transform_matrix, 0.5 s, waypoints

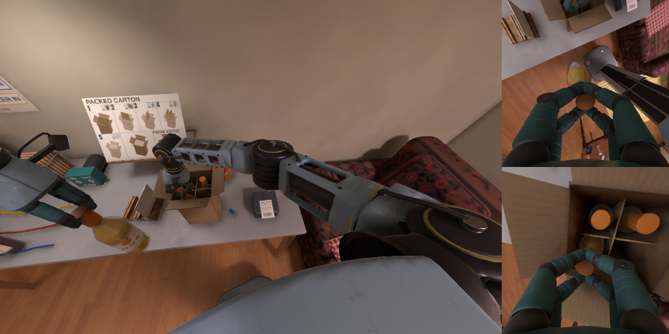R 537 92 270, 3 17 -98, -16 -97 -18, 0, tips 19 -4 130, 19 5 131, -19 5 129, -19 -5 129. L 373 224 527, -11 -13 -99, -62 -76 17, 0, tips 19 3 130, 19 -6 132, -19 -5 130, -19 5 130. Base. Head -23 52. Camera 127 -27 835, 57 -25 -79, -39 -92 0
right matrix: 0.986 -0.164 0.025 0.537 -0.166 -0.971 0.174 0.092 -0.004 -0.175 -0.984 0.270; gripper: 0.000; thumb: 0.019 -0.004 0.130; index: 0.019 0.005 0.131; middle: -0.019 0.005 0.129; ring: -0.019 -0.005 0.129
left matrix: 0.775 -0.622 -0.106 0.373 -0.631 -0.764 -0.133 0.224 0.002 0.170 -0.985 0.527; gripper: 0.000; thumb: 0.019 0.003 0.130; index: 0.019 -0.006 0.132; middle: -0.019 -0.005 0.130; ring: -0.019 0.005 0.130
base: 0.000 0.000 0.000
head: -0.404 0.902

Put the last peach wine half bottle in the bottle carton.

right matrix: 0.986 -0.165 0.032 0.537 -0.168 -0.970 0.175 0.092 0.002 -0.178 -0.984 0.234; thumb: 0.018 0.019 0.114; index: 0.019 -0.032 0.101; middle: -0.019 -0.028 0.103; ring: -0.019 0.028 0.103
left matrix: 0.775 -0.622 -0.106 0.372 -0.631 -0.764 -0.134 0.224 0.002 0.171 -0.985 0.529; thumb: 0.018 -0.022 0.113; index: 0.019 0.033 0.100; middle: -0.019 0.030 0.102; ring: -0.019 -0.030 0.102
